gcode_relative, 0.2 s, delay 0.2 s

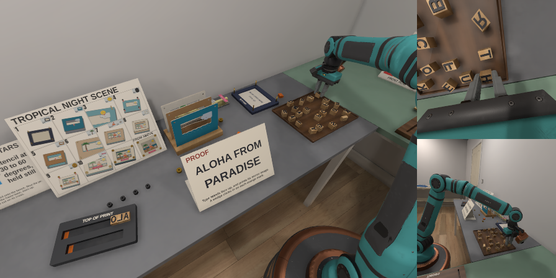R 624 -490 38, 0 0 -100, 99 -11 0, 24. Base. Camera 253 432 632, 57 -37 -73, -59 -80 -6

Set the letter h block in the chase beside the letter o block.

G91 G1 X5.4 Y50.6 Z25.3 A-0.1 B0.4 C-0.9 S0.0
